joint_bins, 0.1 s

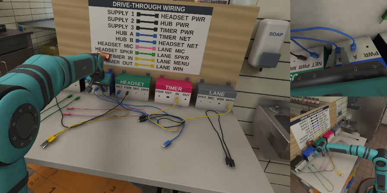R joints 9 12 90 -6 43 10, 895 -143 55, 56 -15 -81, 27 96 0, 15. Base. Camera -28 -227 490, 88 -14 -46, -12 -99 6

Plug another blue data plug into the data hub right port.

128 128 128 128 128 128 1 128 128 128
